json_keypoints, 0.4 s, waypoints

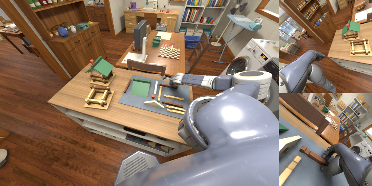R 472 -557 34, 5 -5 -100, 72 -69 8, 23, tips 14 28 124, 24 66 125, 6 66 125, -10 40 66, -22 39 59. L 465 305 427, 0 0 -100, -100 0 0, 96, tips 15 12 123, 21 -106 124, 4 -106 125, -13 -107 122, -28 -104 102. Base. Head -28 51. Camera 100 -37 645, 55 -30 -78, -47 -88 0
{"right": {"points": [466.2, -550.5, 153.3, 457.0, -542.4, 32.0, 487.8, -571.7, 35.2], "thumb": [14.5, 28.1, 124.5], "index": [24.1, 65.8, 125.0], "middle": [6.4, 65.7, 125.4], "ring": [-9.7, 40.2, 65.6], "little": [-21.7, 39.0, 59.1]}, "left": {"points": [465.4, 304.7, 547.4, 407.1, 304.6, 427.5, 523.1, 304.6, 427.3], "thumb": [15.1, 12.0, 123.1], "index": [21.1, -105.7, 124.2], "middle": [4.0, -106.2, 125.3], "ring": [-12.5, -106.9, 121.6], "little": [-28.1, -104.4, 102.2]}, "base": [0.0, 0.0, 0.000], "head": [-0.493, 0.895]}

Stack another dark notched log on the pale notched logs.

{"right": {"points": [466.3, -550.6, 153.7, 460.8, -546.0, 32.8, 484.4, -568.3, 35.3], "thumb": [15.5, 33.1, 124.5], "index": [24.1, 61.8, 125.0], "middle": [6.4, 60.7, 125.4], "ring": [-9.7, 40.2, 65.3], "little": [-20.7, 39.5, 59.6]}, "left": {"points": [465.3, 304.7, 547.6, 407.1, 304.4, 427.7, 523.1, 304.5, 427.5]}, "base": [-0.1, 0.1, 0.000], "head": [-0.491, 0.893]}
